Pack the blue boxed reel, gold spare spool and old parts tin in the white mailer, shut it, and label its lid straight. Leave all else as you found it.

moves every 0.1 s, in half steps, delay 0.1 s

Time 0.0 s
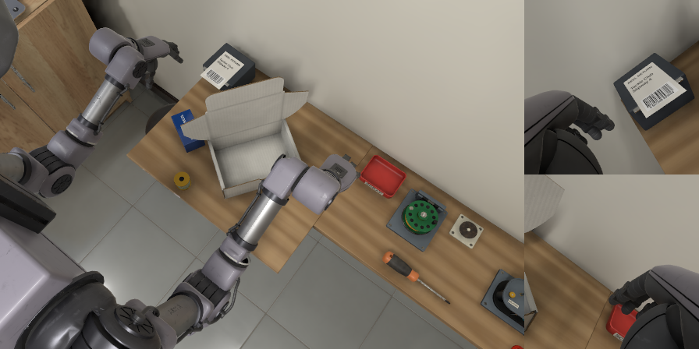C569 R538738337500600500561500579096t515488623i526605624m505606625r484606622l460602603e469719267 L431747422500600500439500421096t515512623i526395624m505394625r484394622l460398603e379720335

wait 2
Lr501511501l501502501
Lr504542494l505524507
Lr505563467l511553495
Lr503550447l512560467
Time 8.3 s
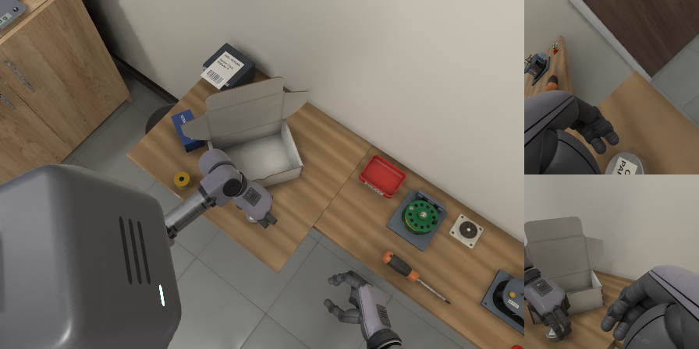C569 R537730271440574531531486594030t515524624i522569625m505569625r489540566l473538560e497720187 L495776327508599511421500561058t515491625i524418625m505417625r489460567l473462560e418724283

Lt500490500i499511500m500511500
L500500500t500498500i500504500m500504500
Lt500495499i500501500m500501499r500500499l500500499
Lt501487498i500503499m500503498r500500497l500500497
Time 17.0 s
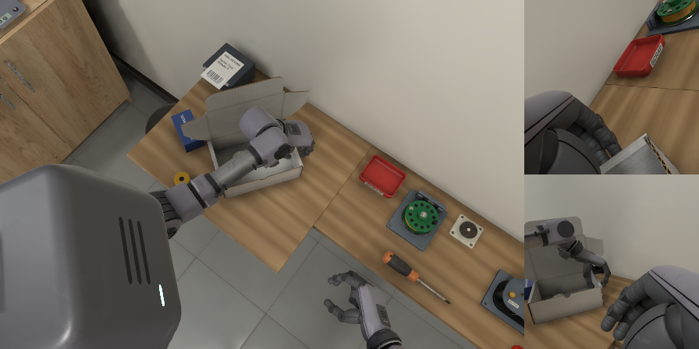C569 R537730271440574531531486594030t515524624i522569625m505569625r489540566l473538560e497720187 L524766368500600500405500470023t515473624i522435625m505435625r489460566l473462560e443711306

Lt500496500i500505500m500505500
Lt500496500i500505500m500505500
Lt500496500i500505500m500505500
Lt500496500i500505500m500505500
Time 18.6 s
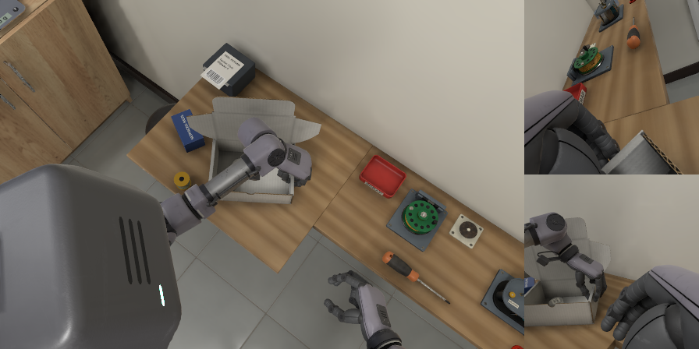C569 R537730271440574531531486594030t515524624i522569625m505569625r489540566l473538560e497720187 L521766347500600501403500525005t516465624i521444625m505447624r489459559l473462554e440715300

L482500460500534500500
L484500463498532501500
L484500468498532501500t500484495r500499499l500499498
L483500470498528501500
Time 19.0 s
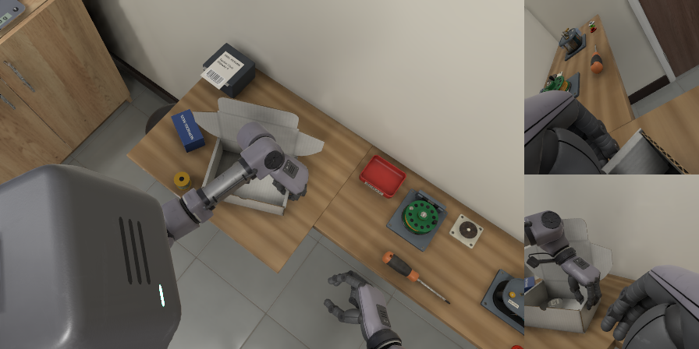C569 R537730271440574531531486594030t515524624i522569625m505569625r489540566l473538560e497720187 L517766338501600500412500548005t516465624i521444625m505447624r488458556l473461553e439716298

L484500472500526500500
L487500477500522500500
L486500480498520501500
L489500485499516503500
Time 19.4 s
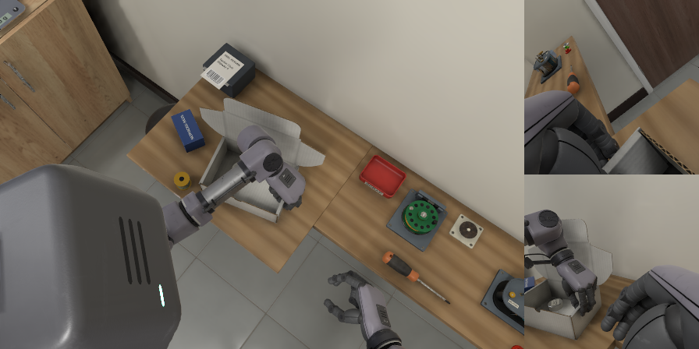C569 R537730271440574531531486594030t515524624i522569625m505569625r489540566l473538560e497720187 L514766332501600500423500563004t517465624i521443625m505447625r488458556l472461551e439716296

Lt498485494i499511496r500499500l500499500
L500500500500502500500
hold
hold
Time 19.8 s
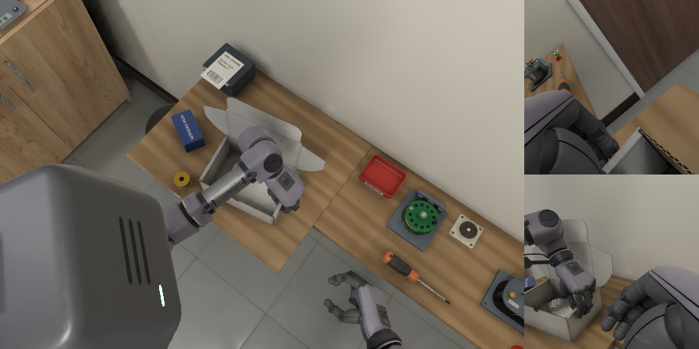C569 R537730271440574531531486594030t515524624i522569625m505569625r489540566l473538560e497720187 L513766331500600500426500567004t516465624i521443625m505447625r488457556l472460551e439716296

L500500500500504500500
L503500501500510500500
L503500501500516500500
L503500501500520500500
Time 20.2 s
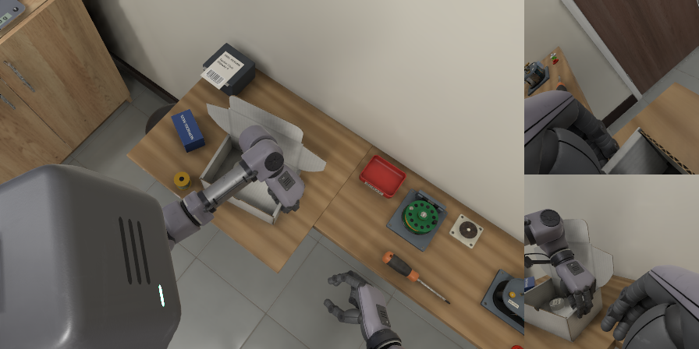C569 R537730271440574531531486594030t515524624i522569625m505569625r489540566l473538560e497720187 L513766331500600500429500570004t516465624i521443625m505447624r488457556l472460551e439716297

L503500501500518500500
L503500501500516500500
L503500501500512500500
hold
